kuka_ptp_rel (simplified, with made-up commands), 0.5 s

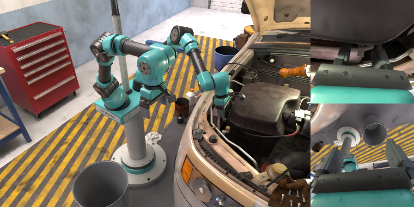R joints 1 27 59 -20 93 -2, 634 -444 1254, 0 0 -100, 0 -100 0, 94. L joints -26 53 74 -30 56 48, 748 -12 1004, 21 3 -98, 11 -99 -1, 46. Camera 1102 -977 1802, -53 61 -60, 78 63 -4

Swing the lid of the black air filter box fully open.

L: PTP_REL {A1 0.14, A2 0.36, A3 0.00, A4 -0.14, A5 -0.37, A6 0.10}
